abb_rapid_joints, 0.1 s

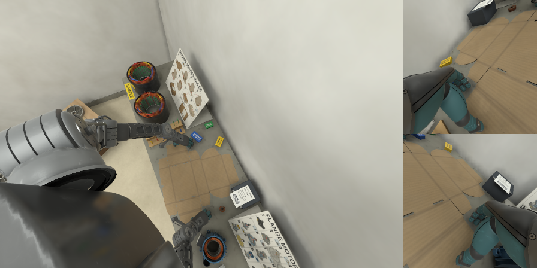R joints -23 2 -46 62 -65 -39 93, 129 -16 19, -11 0 -99, 99 -1 -11, 80, tips 15 -1 125, 21 94 125, 4 94 125, -12 95 122. L joints -7 35 -30 52 107 -24 -96, 280 380 19, -8 6 -100, -76 65 10, 79, tips 15 0 124, 21 -94 125, 4 -94 125, -12 -95 122. Torso joints 742. Base. Head 55 69. Camera 192 46 1061, 21 30 -93, 82 -57 0
T_ROB_R: MoveAbsJ [-22.5,1.9,-46.4,61.8,-65.3,-39.0,93.0], vmax, fine, tool0;
T_ROB_R: g_MoveTo 79.9;
T_ROB_R: Set_thumb [15.1,-0.7,124.5];
T_ROB_R: Set_index [21.0,94.0,125.4];
T_ROB_R: Set_middle [3.7,94.4,125.0];
T_ROB_R: Set_ring [-12.4,95.3,121.6];
T_ROB_L: MoveAbsJ [-6.7,34.5,-30.2,52.4,106.6,-24.0,-96.1], vmax, fine, tool0;
T_ROB_L: g_MoveTo 79.3;
T_ROB_L: Set_thumb [14.8,0.5,124.1];
T_ROB_L: Set_index [21.1,-94.0,125.4];
T_ROB_L: Set_middle [4.1,-93.7,125.2];
T_ROB_L: Set_ring [-12.5,-95.3,121.5];
Set_torso [742.5];
Set_base [0.0,0.0,0.0];
Set_head [54.9,68.7];

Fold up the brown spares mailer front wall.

T_ROB_R: MoveAbsJ [-22.8,1.9,-46.8,61.5,-66.1,-39.0,93.6], vmax, fine, tool0;
T_ROB_R: g_MoveTo 80.0;
T_ROB_R: Set_thumb [15.2,-1.0,124.5];
T_ROB_R: Set_index [21.0,93.8,125.2];
T_ROB_R: Set_middle [4.1,94.8,125.4];
T_ROB_R: Set_ring [-12.5,95.1,121.6];
T_ROB_L: MoveAbsJ [-7.8,34.9,-29.9,53.2,106.7,-23.8,-96.2], vmax, fine, tool0;
T_ROB_L: g_MoveTo 79.9;
T_ROB_L: Set_thumb [15.1,0.2,124.4];
T_ROB_L: Set_index [21.0,-93.8,125.1];
T_ROB_L: Set_middle [4.1,-94.5,125.2];
T_ROB_L: Set_ring [-12.5,-95.1,121.6];
Set_base [0.0,-0.1,0.0];
